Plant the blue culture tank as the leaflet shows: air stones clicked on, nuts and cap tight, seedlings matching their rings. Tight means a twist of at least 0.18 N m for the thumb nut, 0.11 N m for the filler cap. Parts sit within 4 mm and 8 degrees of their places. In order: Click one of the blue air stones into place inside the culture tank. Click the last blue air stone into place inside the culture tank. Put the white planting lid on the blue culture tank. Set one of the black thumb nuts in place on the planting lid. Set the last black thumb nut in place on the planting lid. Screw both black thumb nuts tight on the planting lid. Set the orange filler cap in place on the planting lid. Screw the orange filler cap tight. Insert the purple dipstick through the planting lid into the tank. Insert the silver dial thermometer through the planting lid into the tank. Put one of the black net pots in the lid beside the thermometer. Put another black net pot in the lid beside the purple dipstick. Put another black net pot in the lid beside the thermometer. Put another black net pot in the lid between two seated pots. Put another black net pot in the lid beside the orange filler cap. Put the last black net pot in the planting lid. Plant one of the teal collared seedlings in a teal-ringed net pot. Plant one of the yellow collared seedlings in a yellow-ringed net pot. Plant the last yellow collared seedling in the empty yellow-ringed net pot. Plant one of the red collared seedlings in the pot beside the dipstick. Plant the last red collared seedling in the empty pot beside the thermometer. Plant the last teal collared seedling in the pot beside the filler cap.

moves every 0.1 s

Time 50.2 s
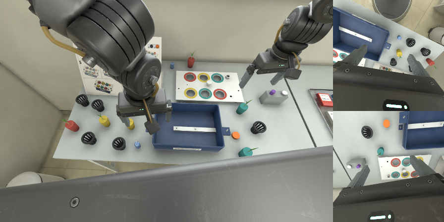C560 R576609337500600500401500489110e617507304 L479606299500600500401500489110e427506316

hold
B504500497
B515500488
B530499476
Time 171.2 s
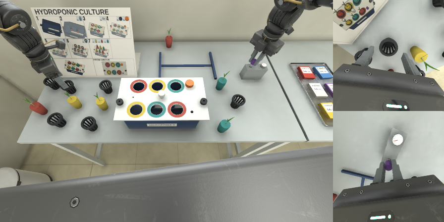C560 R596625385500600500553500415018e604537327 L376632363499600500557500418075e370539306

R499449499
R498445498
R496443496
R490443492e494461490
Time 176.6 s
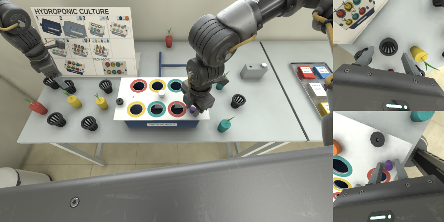C560 R518627320500600500553500415034e567527337 L376632363500600500557500418075e370539306

R501487499
R502474500
R508461505
R516458511500500500509
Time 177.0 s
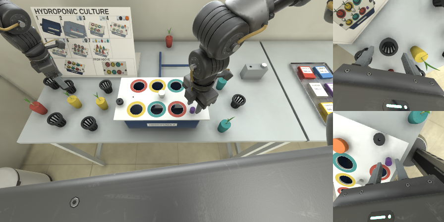C560 R519618321500600500553500415034e571520335 L376632363500600500557500418075e370539306

R529463520e542473481
R540474527e549482480
R546486532
R548493534
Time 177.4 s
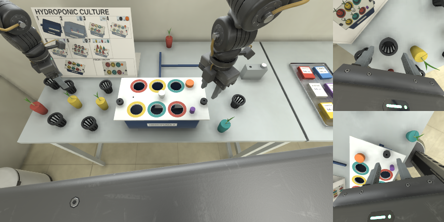C560 R533607330500600500553500415043e589513327 L376632363500600500557500418075e370539306

R548499534
R547502533
R547505533e532508485
R548508533
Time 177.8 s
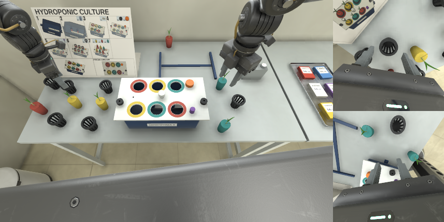C560 R551608343500600499553500415043e604517321 L376632363500600500557500418075e370539306

R548509534
R548510534
R548511533
R547511533
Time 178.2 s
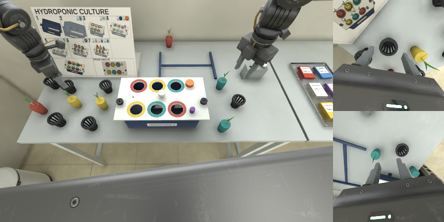C560 R570611356500600499553500415043e612521317 L376632363500600500557500418075e370539306

R547511533e507508498
R547512534e502507501
R547512534e499509504
R547513534e498515506
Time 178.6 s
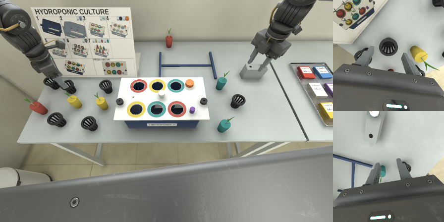C560 R589616369500600499553500415043e614525317 L376632363500600500557500418075e370539306

R546513534e494519510
R545514533
R539514529
R532514524e485521515
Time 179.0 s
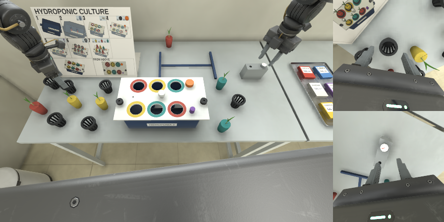C560 R606621381499600499553500415043e610532322 L376632363499600500557500418075e369539306

R518510515
hold
hold
R500500500501500500500
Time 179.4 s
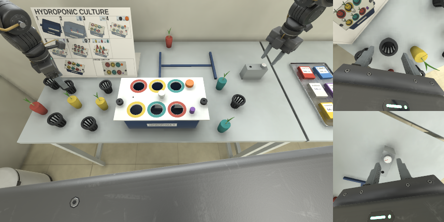C560 R611624384500600500553500415043e607537325 L376632363500600500557500418075e370539306

R500500500
R500500500
R499506500
R499516501
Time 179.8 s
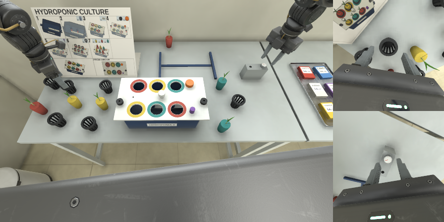C560 R611624384500600500553500415043e608537325 L376632363500600500557500418075e370539306

R499522501
R500520502
R500514501500500500460
R500507500500500500460
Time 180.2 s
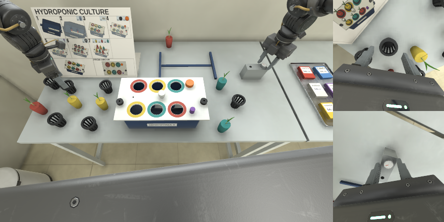C560 R611632385500600500553500415043e607542326 L376632363500600500557500418075e370539306

R500503499500500500460
R500500500500500499460
hold
R500499500500500500500
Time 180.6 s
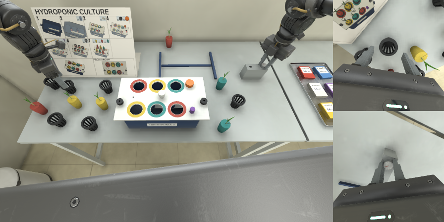C560 R611633385501600500553500415024e606542326 L376632363500600500557500418075e370539306

hold
hold
hold
R500485500
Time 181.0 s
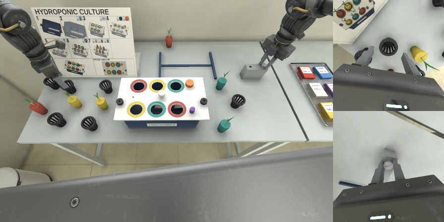C560 R611632385500600500553500415024e606542326 L376632363500600500557500418075e370539306

R500470500
R499455500
R499449498
R496445498
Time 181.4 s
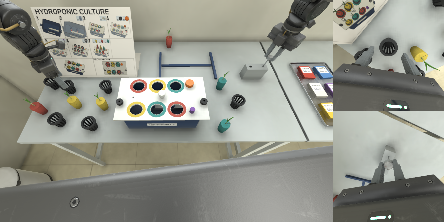C560 R611618385500600500553500415024e607533325 L376632363500600500557500418075e370539306

R492444497
R483446495
R475449492e493463490
R465456488e492461489
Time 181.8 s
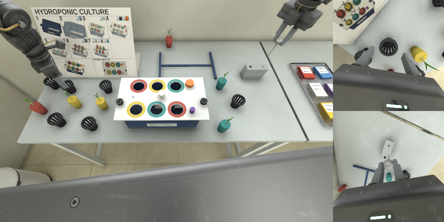C560 R605597383500600501553500415024e605520322 L376632363499600500557500418075e370539306

R458462486e491463488
R451471484e491469489
R447479483e491476492
R445486482e489479494
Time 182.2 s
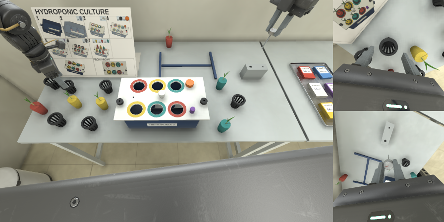C560 R588584378501600500553500415024e602508318 L376632363500600500557500418075e370539306

R444490482e487483497
R443494482e485488501
R443497482e484493504
R442500482
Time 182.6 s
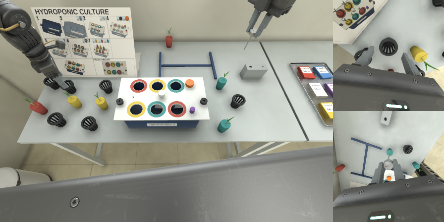C560 R566581371501600500553500415024e596502318 L376632363500600500557500418075e370539306

R442503482
R442505482
R444507482
R443508482e470500511
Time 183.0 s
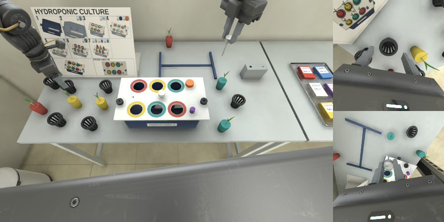C560 R544583364501600500553500415024e587502322 L376632363500600500557500418075e370539306

R443508482e466500511
R443509482e464501511
R444509482
R444510482
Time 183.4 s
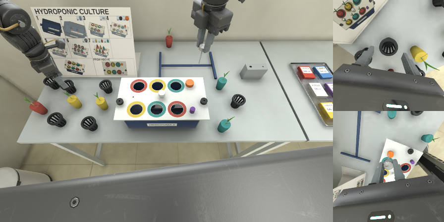C560 R521586357501600500553500415024e573502326 L376632363500600500557500418075e370539306

R444510482
R445511482
R445511482
R445512482e452506502
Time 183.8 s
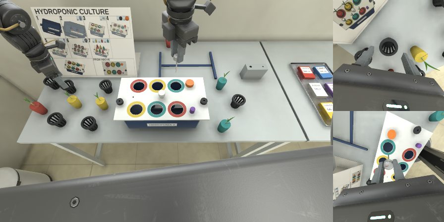C560 R500591350500600500553500415024e556505330 L376632363500600500557500418075e370539306

R445512482
R446513483
R446515483
R446517483
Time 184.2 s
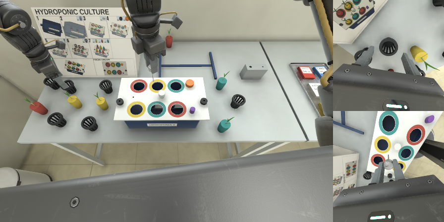C560 R478596344500600500553500415024e536509329 L376632363500600500557500418075e370539306

R448520483
R457523486
R468525489
R483522495
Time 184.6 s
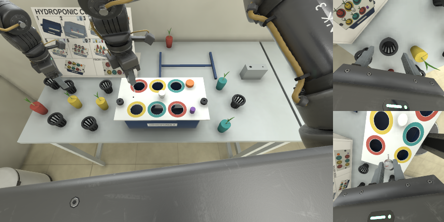C560 R461605339501600500553499415024e519517327 L376632363500600500557500418075e370539306

R494517498e492508499
R501510500e499502500
R502505499e500502501
hold
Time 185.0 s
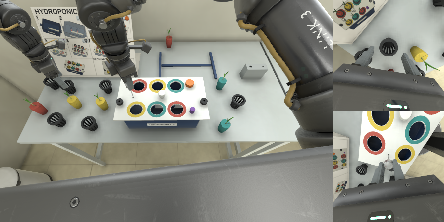C560 R459610338500600500553500415024e516519326 L376632363500600500557500418075e370539306

R499500500
hold
hold
hold
R501500499
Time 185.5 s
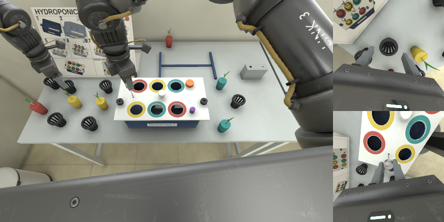C560 R459610338500600500553500415024e516520327 L376632363500600500557500418075e370539306

R501501499
R501503499
R501504500
R501506500
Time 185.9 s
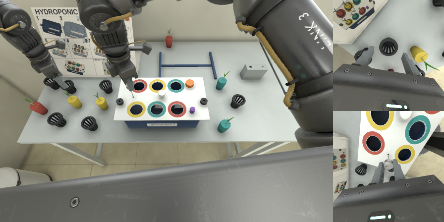C560 R459611338500600500553500415024e517521327 L376632363500600500557500418075e370539306

R500506500501500500500
hold
hold
hold
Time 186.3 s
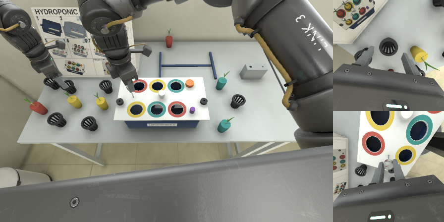C560 R459613338500600501553500415024e516522327 L376632363500600500557500418075e370539306

R501513500
R501525500
R500532500
R500529500
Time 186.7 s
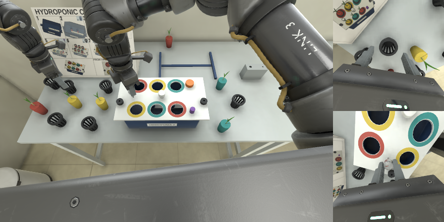C560 R459620338500600500553500415024e515527328 L376632363500600500557500418075e370539306

R500523500
R501516499500500500515
R501508500
hold
